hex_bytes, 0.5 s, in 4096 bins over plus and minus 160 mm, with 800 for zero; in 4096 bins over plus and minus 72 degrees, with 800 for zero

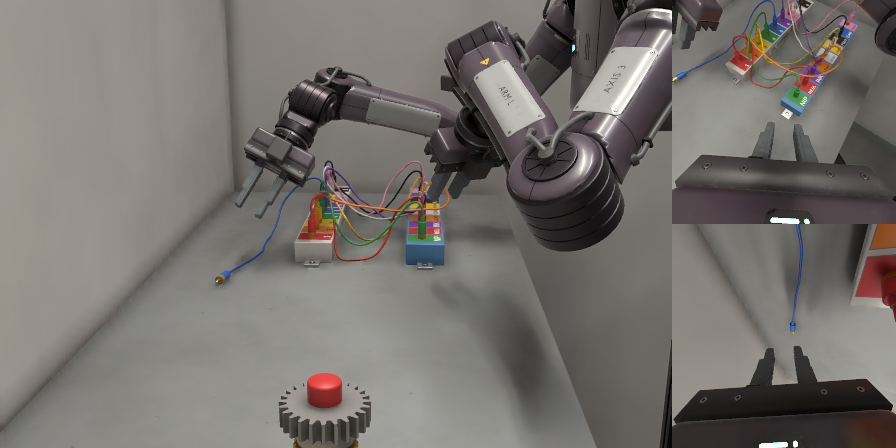R -144 327 1239, -49 73 -47, 87 44 -23, 27. L 163 286 1158, -25 79 56, 91 0 41, 26. Base. Camera 437, 0 28 96, 100 1 0

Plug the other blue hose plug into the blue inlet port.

8B28C3B437486CEAEFC198007FF801800800800C26800800800
